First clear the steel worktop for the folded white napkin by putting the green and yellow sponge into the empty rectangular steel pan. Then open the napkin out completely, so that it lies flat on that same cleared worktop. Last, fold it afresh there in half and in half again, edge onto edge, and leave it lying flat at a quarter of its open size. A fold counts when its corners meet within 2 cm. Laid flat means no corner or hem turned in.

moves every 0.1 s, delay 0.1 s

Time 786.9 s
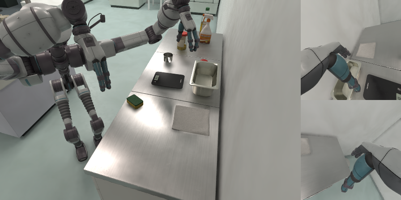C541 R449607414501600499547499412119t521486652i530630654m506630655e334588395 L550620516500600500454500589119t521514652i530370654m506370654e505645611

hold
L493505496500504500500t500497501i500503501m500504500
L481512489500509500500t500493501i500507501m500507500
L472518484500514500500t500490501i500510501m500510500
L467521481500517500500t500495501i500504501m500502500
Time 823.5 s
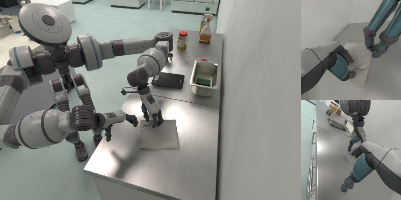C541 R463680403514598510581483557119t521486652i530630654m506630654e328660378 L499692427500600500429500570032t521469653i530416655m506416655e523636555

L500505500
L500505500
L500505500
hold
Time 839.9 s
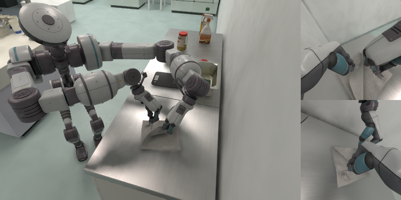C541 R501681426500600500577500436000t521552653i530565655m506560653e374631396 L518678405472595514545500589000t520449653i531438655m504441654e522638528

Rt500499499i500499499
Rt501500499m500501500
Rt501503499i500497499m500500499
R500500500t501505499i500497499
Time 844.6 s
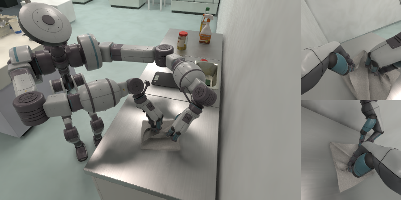C541 R504694422499600501574501432000t522551650i530567653m506571653e376637396 L523685401467593517545500589000t520449653i531437655m504441654e521641519

Rt500496502i500501501m500501501
Rt500497501
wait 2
R500501500t500502500i500499500m500499500
R501501499499500499500t501512496i500492497m500495498
R501501499t503524491i499484494m501491497
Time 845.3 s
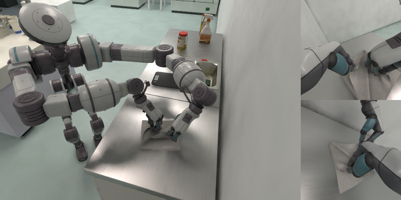C541 R504694422499600500574501432002t522547652i530568654m506571654e376637396 L523685401467593517545500589000t520449653i531438655m504441654e521641519

R501501499t504529486i499480491m501489495
R502501498
Rt505525488i500480491
Rt506525488
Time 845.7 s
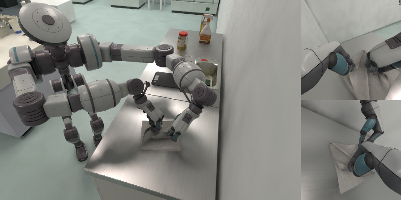C541 R504694421500600500573500432000t519554650i527566653m507563651e376637396 L523685401467593517545500589000t520449653i531437655m504441654e521641519

Rm500496498
Rm500495498
Ri493490495m500493498
Rt505519491
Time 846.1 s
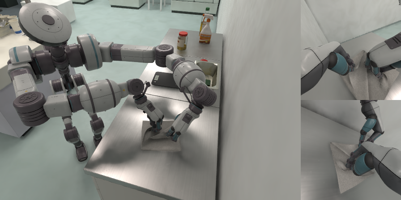C541 R504694421500600500574500432000t521561647i535557651m506565652e376637396 L523685401467593517545500589000t520449653i531437655m504441654e521641519

Ri495488494
Rt508519491i499485492m501491496
Ri501484492
hold
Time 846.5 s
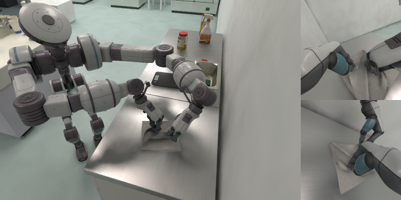C541 R504694421500600500574500432000t517562647i530559652m505567653e376637396 L523685401467593517545500589000t520449653i531437655m504441654e521641519

hold
Rt509519491
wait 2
R500496500
R500491500
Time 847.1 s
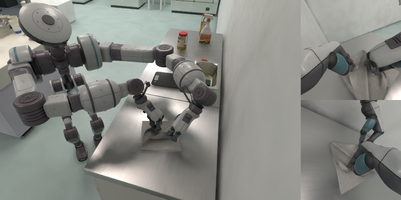C541 R504694421500600500574500432000t516562648i528559651m505567653e376637396 L523685401467593517545500589000t520449653i531437655m504441654e521641519

R500488500
R500488500
R500488500
R500489500
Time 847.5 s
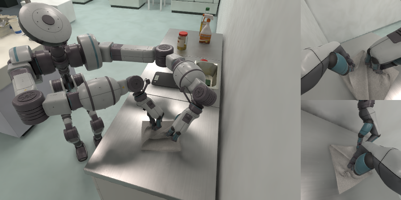C541 R504689422500600500574500432000t516562648i528559651m505567653e376635396 L523685401467593517545500589000t520449653i531437655m504441654e521641519

R500493500
hold
hold
Rt509517492i501487494m502491496
Rt508513494i502490496m501493497
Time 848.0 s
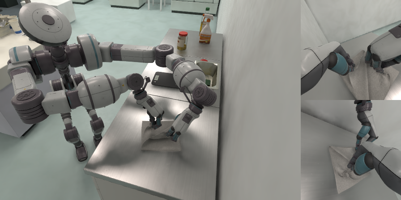C541 R504687422500600500573500432000t516562648i528559651m505567653e376634397 L523685401467593517545500589000t520449653i531437655m504441654e521641519

R499500501t505501498i502500499m500500499
R498500502500499500500t502480503i501518504m499512501
R497500503500498500500t501469504i501529504m499517502
R497500503500498500500t501465505i502528505m500520503
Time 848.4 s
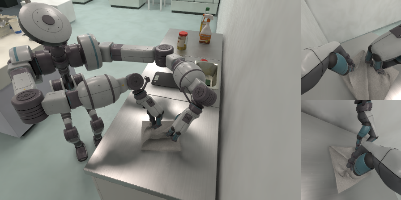C541 R504687422500600500574500433000t518561646i532560651m504569653e376634396 L523685401467593517545500589000t520449653i531437655m504441654e521641519

R497500503500498500500i500518501m501513501
R497500503t500490501i498507500e498497499
R497500503500498500500t501497501e496497498
R497500502i498500499e496497498
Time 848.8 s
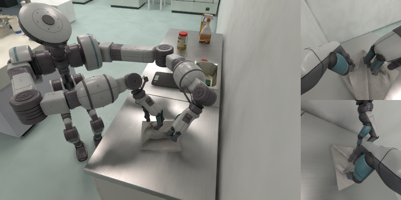C541 R503687423500600500576500435042t519527651i533589656m505589655e375634396 L523685401467593517545500589000t520449653i531437655m504441654e521641519

R497500502500499500500t502501501e499501499
R498500502501499500500m500499500e499501499
R498500503501498500500
R498501502i499499500m501499499
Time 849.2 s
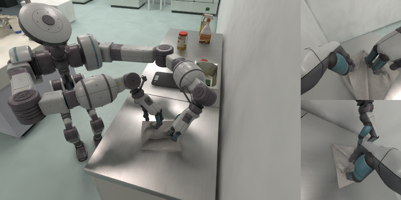C541 R501687424500600500577500436042t520527653i531589655m505590655e374633395 L523685401467593517545500589000t520449653i531437655m504441654e521641519

R499505501
R500509500
R500511500t501501500
R500511500
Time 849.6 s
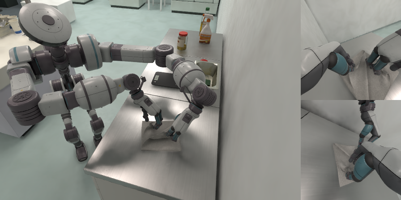C541 R501689425500600500578500437041t521527653i530588655m506589654e373634395 L523685401467593517545500589000t520449653i531437655m504441654e521641519

R500511500
R500510500
hold
hold
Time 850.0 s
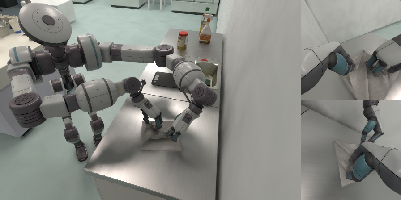C541 R501693425500600500578500437040t521528653i530588655m506589654e373637394 L523685401467593517545500589000t520449653i531437655m504441654e521641519

R500500500
hold
Ri500498500m500499500
Rt500504500i500494500m500495500
R501500499
R502500499i500494500m500495500
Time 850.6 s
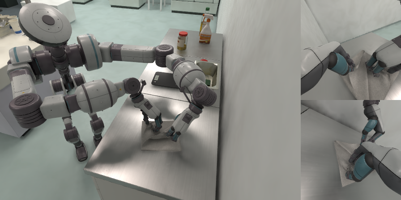C541 R501694425500600500578500437038t522528653i530586655m506587654e373638394 L523685401467593517545500589000t520449653i531437655m504441654e521641519

R502501499t500503500i500494500m500495500
R501501499t500503500i500494499m500495500
R501500499i500494499m500495500
R501501499t500503500i500494500m500495500
